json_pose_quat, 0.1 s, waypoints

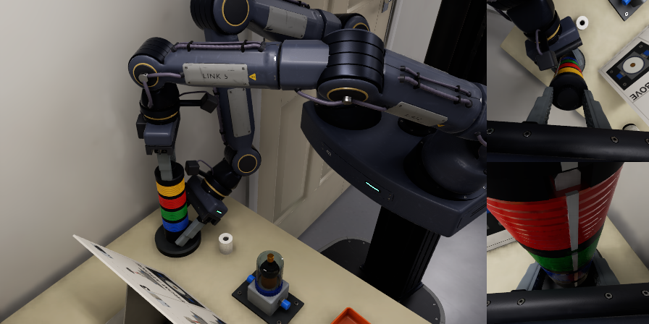R 551 -156 832, 77 -6 -64, -8 -100 0, 55. L 548 -156 1024, 0 0 -100, 60 80 0, 40. Base. Camera 822 477 1622, -44 -61 -66, -82 58 1
{"right": {"position": [0.551, -0.156, 0.832], "rotation": [0.018, 0.905, -0.038, 0.424], "gripper": 0.055}, "left": {"position": [0.548, -0.156, 1.024], "rotation": [0.001, -0.315, -0.949, 0.000], "gripper": 0.040}, "base": [0.000, 0.000, 0.000]}

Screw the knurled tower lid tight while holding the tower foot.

{"right": {"position": [0.551, -0.157, 0.832], "rotation": [0.016, 0.905, -0.034, 0.424], "gripper": 0.045}, "left": {"gripper": 0.043}}
